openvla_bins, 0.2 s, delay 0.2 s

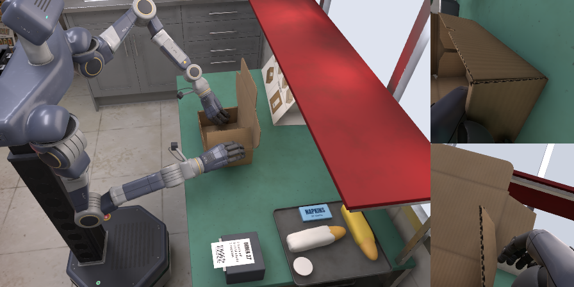R 59 35 1193, 65 4 76, 63 -59 -50, 49, tips 13 18 125, 20 79 125, 4 85 125, -13 86 121, -27 88 110. L 29 -98 1435, 59 43 68, -11 -79 60, 4, tips 13 -36 124, 20 -55 124, 4 -54 124, -12 -53 121, -27 -53 109. Base. Camera 982, -1 -70 -72

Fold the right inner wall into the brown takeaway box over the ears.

127 125 131 117 114 96 183 129 122 127 128 128 128 128 128 128 128 128 128 128 128 128 128 128 128 128 128 128 0 128 128 128 128 128 128 128 128 128 128 128 128 128 128 128 128 128 128
